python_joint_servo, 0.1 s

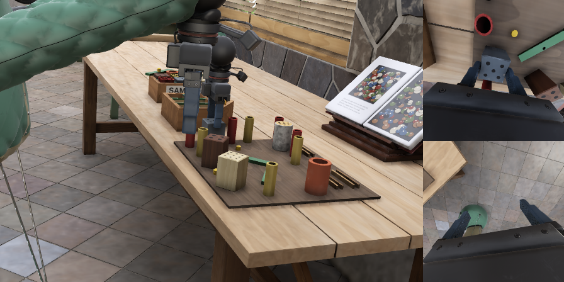R joints 102 77 -80 109 -80 110 -147, 639 -540 1076, 0 0 -100, 0 -100 0, 110. L joints 112 47 -116 116 99 -75 83, 689 189 871, 0 0 -100, 31 -95 0, 56. Torso joints 525. Camera 662 -1408 1310, 2 95 -30, 100 1 9
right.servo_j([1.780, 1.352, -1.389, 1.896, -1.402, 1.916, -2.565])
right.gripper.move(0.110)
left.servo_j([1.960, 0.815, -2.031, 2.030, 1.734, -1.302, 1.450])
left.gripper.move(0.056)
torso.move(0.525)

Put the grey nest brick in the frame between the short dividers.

left.servo_j([1.966, 0.817, -2.028, 2.031, 1.741, -1.309, 1.449])
left.gripper.move(0.046)
